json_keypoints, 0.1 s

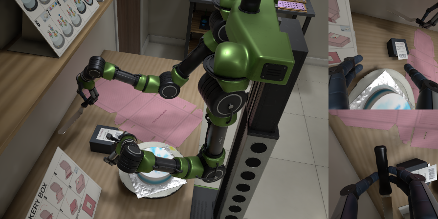R 678 -113 179, 0 -1 -100, -97 25 0, 17, tips 0 -17 144, 12 17 146, -12 18 146. L 451 201 226, 54 -38 -75, -22 -93 31, 92, tips 0 56 145, 12 -53 147, -12 -53 147. Base. Camera 165 1001 1221, 9 -73 -68, -98 -17 5
{"right": {"points": [678.7, -111.4, 298.6, 696.3, -117.5, 178.5, 660.1, -108.4, 178.6], "thumb": [0.0, -16.7, 144.2], "index": [11.5, 17.5, 145.9], "middle": [-11.5, 17.9, 146.2]}, "left": {"points": [386.3, 245.9, 316.4, 438.8, 148.8, 243.3, 463.4, 252.5, 208.9], "thumb": [0.0, 55.6, 145.1], "index": [11.5, -53.4, 147.1], "middle": [-11.5, -53.5, 147.1]}, "base": [0.0, 0.0, 0.000]}

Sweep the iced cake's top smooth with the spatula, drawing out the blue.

{"right": {"points": [622.9, -130.2, 316.9, 631.7, -136.3, 196.9, 610.5, -129.2, 197.1], "thumb": [0.0, 3.4, 134.9], "index": [11.5, 1.3, 140.0], "middle": [-11.5, 0.9, 140.0]}, "left": {"points": [385.6, 245.6, 316.6, 438.3, 148.5, 243.5, 462.8, 252.3, 209.2], "index": [11.5, -53.8, 147.0], "middle": [-11.5, -53.8, 147.0]}, "base": [0.1, 0.0, 0.000]}
